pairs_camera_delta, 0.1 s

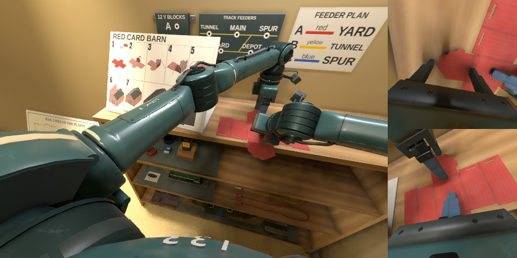R 232 7 485, 16 10 98, 93 30 -18, 0. L 253 -64 568, 0 79 62, -26 60 -76, 85. Base. Camera 331, 0 -77 -64

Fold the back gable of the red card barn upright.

R: position x=-1 y=+3 z=+3 rotation rx=-0.1 ry=-0.2 rz=+0.0 grip=+1 | L: position x=-2 y=+6 z=-4 rotation rx=+0.0 ry=+0.3 rz=+0.0 grip=-1 | base forward=+0 left=+0 turn_left=+0.0
